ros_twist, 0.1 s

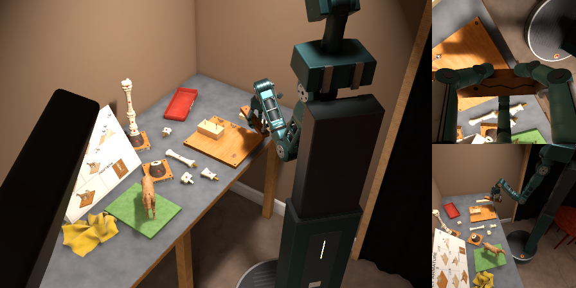R 459 61 968, 0 0 -100, -96 27 0, 40, tips 0 -25 151, 22 13 150, -30 17 153. Base. Camera -1120 565 2252, 75 -15 -65, -19 -98 0

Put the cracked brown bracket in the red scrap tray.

twist: {linear: {x: -0.002, y: -0.006, z: 0.002}, angular: {x: 0.00, y: 0.00, z: 0.00}}
gripper: {position: 0.026}
thumb: {thumb_x: 0.000, thumb_y: 0.000, thumb_z: 0.000}
index: {index_x: 0.000, index_y: 0.000, index_z: 0.000}
middle: {middle_x: 0.000, middle_y: 0.000, middle_z: 0.000}
cmd_vel: {linear: {x: -0.031, y: 0.000}, angular: {z: 0.04}}
